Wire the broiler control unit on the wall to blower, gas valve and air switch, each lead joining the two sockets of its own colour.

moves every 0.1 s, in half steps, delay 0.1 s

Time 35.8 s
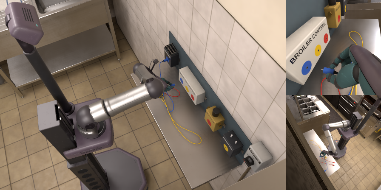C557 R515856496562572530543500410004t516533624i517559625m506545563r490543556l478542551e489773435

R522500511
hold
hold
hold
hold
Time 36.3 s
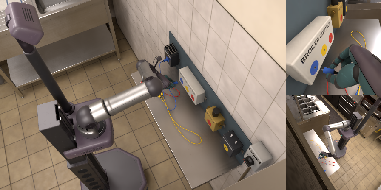C557 R519856500563572528541500409004t516533624i517559625m506545563r490543556l478542551e489774438

hold
R501498497500502500500
R499498496
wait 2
R506498498502500499500
R511498502502500496500
R518500505
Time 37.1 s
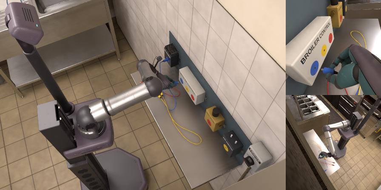C557 R520856500564572528540500408004t516533624i517559625m506545563r490543556l478542551e489774438

R516500506502500496500e501512504
R516500506e501510502
R515498504e501508502
R514498503e501508502
R511498502
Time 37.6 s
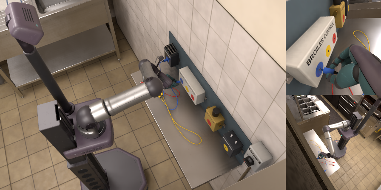C557 R524857501565571528540500408004t516533624i517559625m506545563r490543556l478542551e489775438

hold
R504498499
Rt502511496i501489496
R502498499t503514495i502487495
Rt503516494i502484494
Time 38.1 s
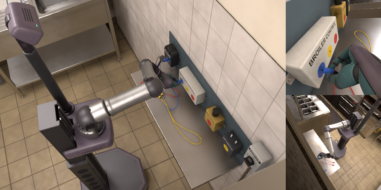C557 R525857502565571528540500408003t516534624i516559625m506545563r490543556l478542551e489776438

Rt504518494i503482493
R503498501500502500500t504521492i504478491
R504498502t504522491i504477490
R508498504500504500500
R509498506501504497500
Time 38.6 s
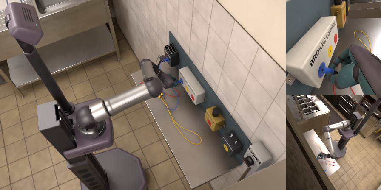C557 R525857502565571528539500408002t516535623i517559625m506545563r490543556l478542551e489776438

R508498509
R506498508502502499500
hold
R505498507
hold
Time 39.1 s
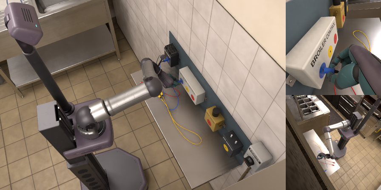C557 R525857502566571526536500407002t515536623i519559625m506545563r490543556l478542551e489777440

hold
R504498502t504515495i500481492
R503498498t502505499i500494498
Rt500499500i501501500
Rt500498499i502503500
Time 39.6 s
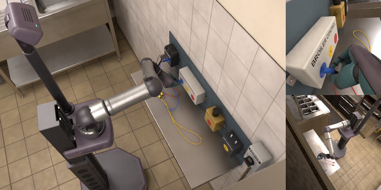C557 R525857502566571526537500407004t515534624i518561625m506545563r490543556l478542551e489777439

R499498496t500497500i501503500
R493498493
R483498490i500502500m500499502r500499502l500499501
R477498487t500498501i498501500m500499506r500498503l501498503
R475502488t500498501i497501500m500498507r501497504l501498506
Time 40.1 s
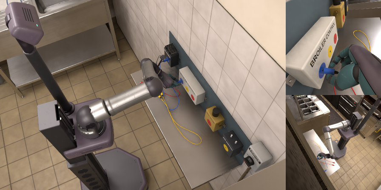C557 R524857501566571527537500407008t514531624i518564625m506544565r490542558l478541552e489776439

R478506489t501498501m500499507r500499506l500500504
Rm500500502l500500503
Rm500500502r500500504l500500502
Rm500500502
R498500497r500500502l500500502
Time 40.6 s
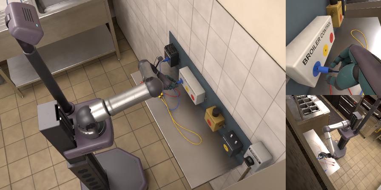C557 R522858500566571527537500407010t515529625i516565625m506543572r490540565l478540558e489776439

Rm500500502
Rm500501502r500500501
R499498498t500506500i500495500l501499501
hold
Rt500506500i500495500
Rt499505500i500495500
Rt500505500i501495500
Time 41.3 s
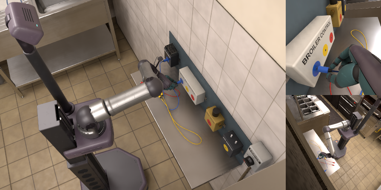C557 R521858500566571527537500407003t515535625i516560626m506544574r490540566l479539560e489777439

Rt500505500i501494500
Rt500503500i500498500
Rt501506498i501494498m500500499r500500499l500500499
Rt501512495i502488495m500500497r500500497l500500497
Rt502518493i503482493l501500497
